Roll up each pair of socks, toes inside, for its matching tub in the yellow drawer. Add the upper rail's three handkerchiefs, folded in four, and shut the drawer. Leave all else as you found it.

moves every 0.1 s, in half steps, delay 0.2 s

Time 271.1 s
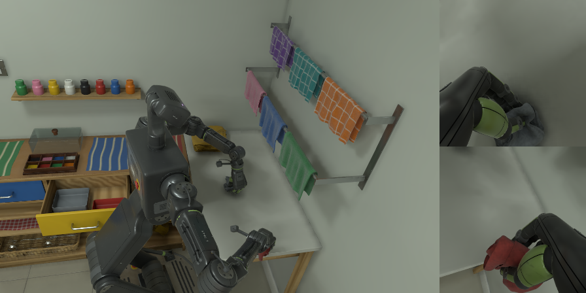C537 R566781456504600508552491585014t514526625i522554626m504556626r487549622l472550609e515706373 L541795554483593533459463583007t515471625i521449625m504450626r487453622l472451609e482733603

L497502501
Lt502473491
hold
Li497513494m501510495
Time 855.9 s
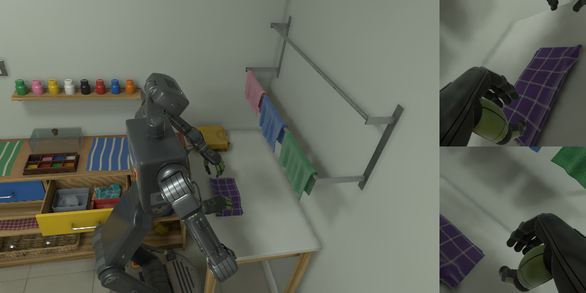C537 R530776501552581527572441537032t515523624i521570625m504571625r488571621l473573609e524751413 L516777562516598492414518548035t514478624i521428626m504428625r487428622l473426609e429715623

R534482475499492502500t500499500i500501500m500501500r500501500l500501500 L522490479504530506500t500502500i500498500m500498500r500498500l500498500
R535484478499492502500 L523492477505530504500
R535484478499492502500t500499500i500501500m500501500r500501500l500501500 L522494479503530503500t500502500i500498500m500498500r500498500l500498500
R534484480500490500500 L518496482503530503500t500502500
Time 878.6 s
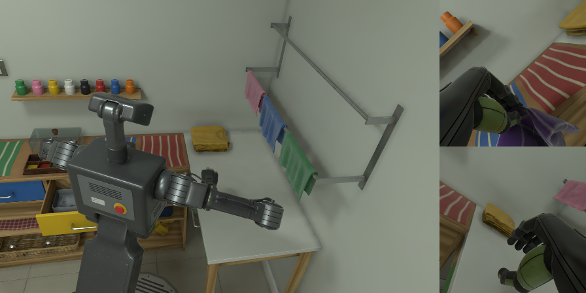C537 R505765533497582557496443582039t515520624i521574625m504574625r487575621l473576609e561710438 L412762567503591541494541409000t514462625i521449626m505450626r487453621l473451609e333731531

hold
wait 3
L491500497
L481502493502498499500
L472504490504496499500
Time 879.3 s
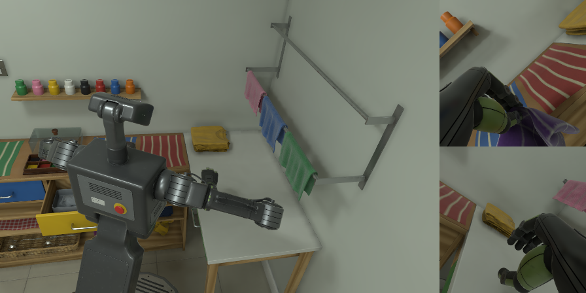C537 R505765533497582557496443582039t515520624i521574625m504574625r487575621l473576609e561710438 L412762567503591541494541409000t514462625i521449626m505450626r487453621l473451609e333731531

L464508486504496499500
L462508487504496501500
L462510487504494501500
L462512487504494499500
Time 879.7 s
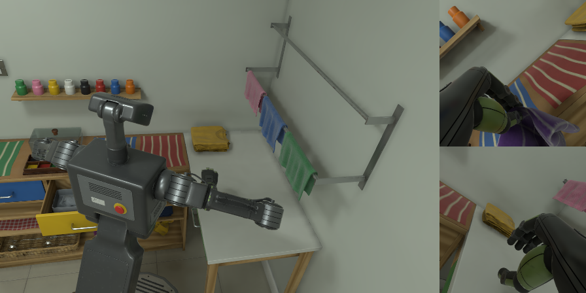C537 R505765532497582557496443582039t515520624i521574625m504574625r487575621l473576609e561710438 L406764565502590543496543410000t514462625i521449626m505450626r487453621l473451609e328730527

L462512487504494499500
L464514486504496501500
L464514486504496501500
L464514486504494501500
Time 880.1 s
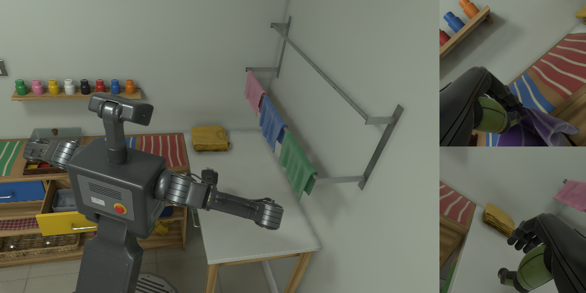C537 R505765532497582557496443582039t515520624i521574625m504574625r487575621l473576609e561710438 L398767563500589546500546411000t514462625i521449626m505450626r487453621l473451609e322727522

L464516486504494501500
L466516486504494501500
L466516486504494501500
L467518483504494501500
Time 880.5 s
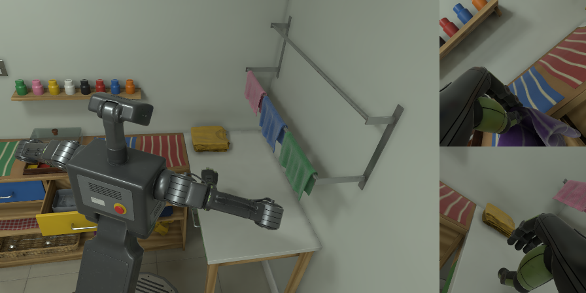C537 R505765532497582557496443582039t515520624i521574625m504574625r487575621l473576609e561710438 L390770560498587549503549413000t514462625i521449626m505450626r487453621l473451609e317725517

L469520482504494501500
L472520484504496501500
L474522483504496501500
L477526482502494499500e498502494
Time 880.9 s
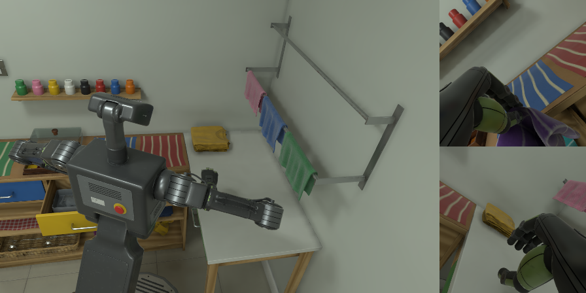C537 R504765532497582557496443582039t515520624i521574625m504574625r487575621l473576609e561710438 L383774557496586552507552415000t514462625i521449626m505450626r487453621l473451609e314723514

L481530481502494499500e501508497
L488532481
L491532478500496500500
L495532478
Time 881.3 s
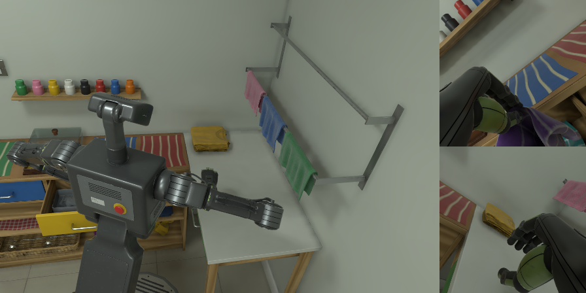C537 R504765532497582557496443582039t515520624i521574625m504574625r487575621l473576609e561710438 L379781553494585553510553416000t514462625i521449626m505450626r487453621l473451609e313724512

L498532480498496501500
L498532482
L500534481498500501500
L503534482496500499500
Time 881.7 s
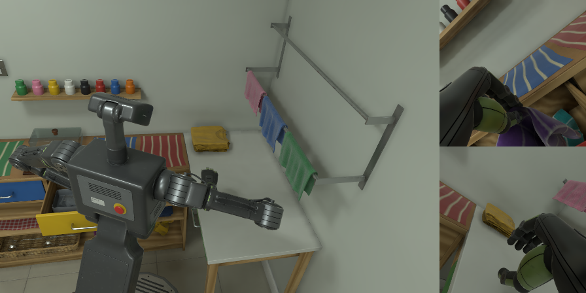C537 R504765532497582557496443582039t515520624i521574625m504574625r487575621l473576609e561710438 L378788549493585552512553416000t514462625i521449626m505450626r487453621l473451609e315728510

L501536485
L499536492496500499500
L496534501
L492530513
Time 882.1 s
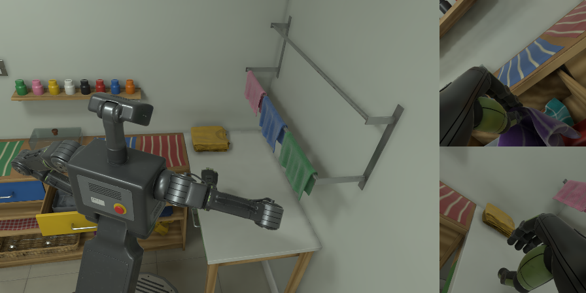C537 R505765532497582557496443582039t515520624i521574625m504574625r487575621l473576609e561710438 L378796546493586551512551415000t514462625i521449626m505450626r487453621l473451609e317733509

L490528522
L490524526e506498511
L488522529
L488522529
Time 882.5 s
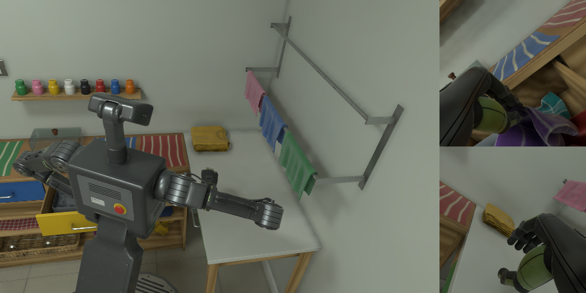C537 R505765532497582557496443582039t515520624i521574625m504574625r487575621l473576609e561710438 L376803549493587550512550414000t514462625i521449626m505450626r487453621l473451609e318735509

L488524529
L488522529497500499500
L488522529
L488524527498500501500
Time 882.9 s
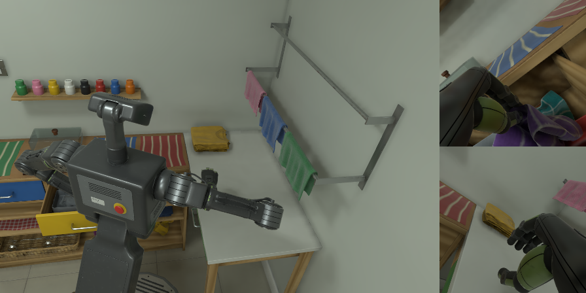C537 R505765532497582557496443582039t515520624i521574625m504574625r487575621l473576609e561710439 L374809556493587549512550414000t514462625i521449626m505450626r487453621l473451609e319734511

L488526523496500499500
L492526519496500499500
L493524517496500499500
L495518512
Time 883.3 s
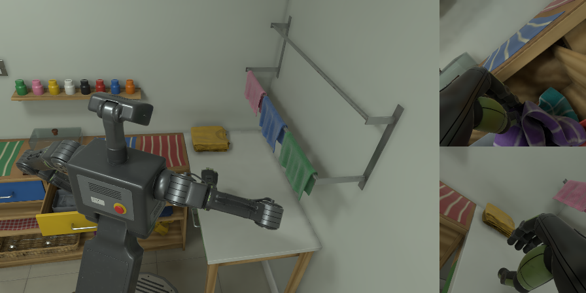C537 R504765532497582557496443582039t515520624i521574625m504574625r487575621l473576609e561710439 L372815562494588547512547413000t514462625i521449626m505450626r487453621l473451609e320735512

L496512508
L499506503
hold
L499498498498500501500
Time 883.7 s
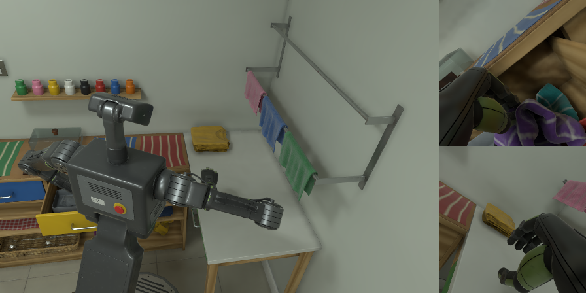C537 R504765532497582557496443582039t515520624i521574625m504574625r487575621l473576609e561710439 L371819564494589546512546412000t514462625i521449626m505450626r487453621l473451609e321736512

hold
hold
hold
hold
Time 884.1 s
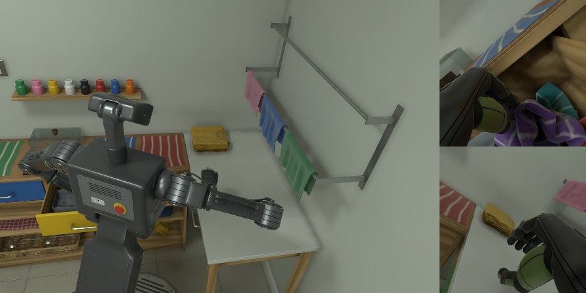C537 R505765532497582557496443582039t515520624i521574625m504574625r487575621l473576609e561710439 L371819564494589545512545412000t514462625i521449626m505450626r487453621l473451609e321736512

L500498500
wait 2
L500500500
L501504502
L499506503
L497508503497500499500
L497508503
L497508505497498499500
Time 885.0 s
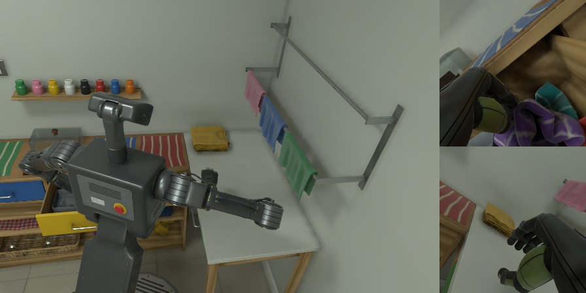C537 R505765532497582557496443582039t515520624i521574625m504574625r487575621l473576609e561710439 L371820565494589545512545412000t514462625i521449626m505450626r487453621l473451609e321737512

L497508505496500499500
L497508505
L497508503498500501500
L499508503
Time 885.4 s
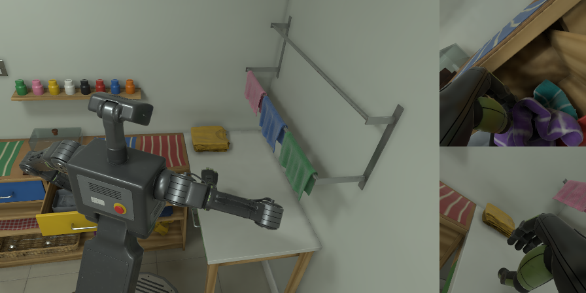C537 R504765532497582557496443582039t515520624i521574625m504574625r487575621l473576609e561710439 L370822566495590542513543411000t514462625i521449626m505450626r487453621l473451609e322737513

L497508503497500499500
L497508503496500499500
L495508506e503498510
L497508505498500501500
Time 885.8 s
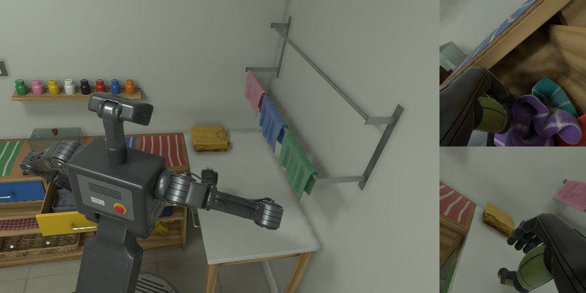C537 R505765532497582557496443582039t515520624i521574625m504574625r487575621l473576609e561710439 L370824567495591541513541410000t514462625i521449626m505450626r487453621l473451609e322737513

L497508503497500499500
L497508503496500499500
L495508506
L495508506
